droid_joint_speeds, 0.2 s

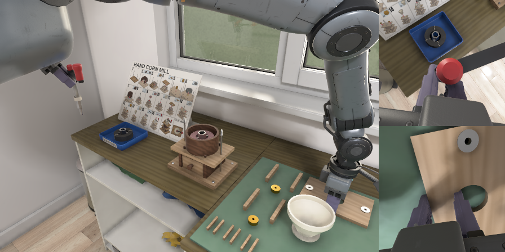R joints 59 65 -121 56 -32 17 24, 331 -655 800, 0 0 -100, 94 -35 0, 34. L joints 77 71 -98 115 -42 3 64, 453 239 1044, 23 -52 -82, -91 -42 0, 15. Torso joints 640. Base. Camera -299 -462 1366, 83 28 -49, 30 -95 -3

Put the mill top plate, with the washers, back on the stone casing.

[0.11, 0.10, 0.01, 0.13, -0.09, -0.06, -0.05, 0.99, 0.00, 0.00, 0.00, 0.00, 0.00, 0.00, 0.00, 1.00, 0.000, 0.000, 0.000, 0.00]
